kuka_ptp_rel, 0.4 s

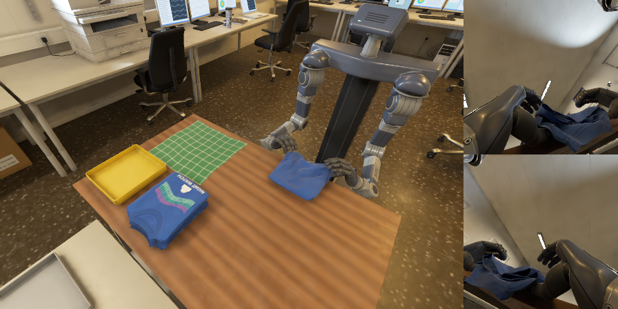R joints -56 -4 63 88 133 -71 -112, 453 -79 833, 58 82 -2, -2 4 100, 43, tips 15 18 124, 21 76 125, 4 76 125, -12 75 122, -27 77 109. L joints 25 -2 -15 88 130 -73 -110, 452 74 833, 58 -82 0, 2 2 -100, 43, tips 15 -18 124, 21 -76 125, 4 -76 125, -12 -75 122, -28 -77 109. Torso joints 403. Base. Camera 1213 177 1514, -58 -46 -68, -63 78 1

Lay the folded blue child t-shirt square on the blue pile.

R: PTP_REL {A1 0.41, A2 0.93, A3 2.72, A4 4.39, A5 -10.63, A6 0.20, A7 5.56}
R: GRIP(36.3)
R: SET_thumb({thumb_x 0.1, thumb_y 0.6, thumb_z -0.4})
R: SET_index({index_x 1.0, index_y -1.5, index_z 0.0})
R: SET_middle({middle_x -0.2, middle_y 0.0, middle_z 0.0})
R: SET_ring({ring_x 0.0, ring_y -0.6, ring_z 0.0})
L: PTP_REL {A1 0.32, A2 0.17, A3 0.68, A4 1.87, A5 -4.34, A6 0.40, A7 1.87}
L: GRIP(37.3)
L: SET_thumb({thumb_x 0.1, thumb_y 0.2, thumb_z -0.4})
L: SET_index({index_x 0.0, index_y 1.3, index_z -0.5})
L: SET_middle({middle_x 0.0, middle_y -0.4, middle_z -0.5})
L: SET_ring({ring_x 0.0, ring_y 1.5, ring_z 0.0})
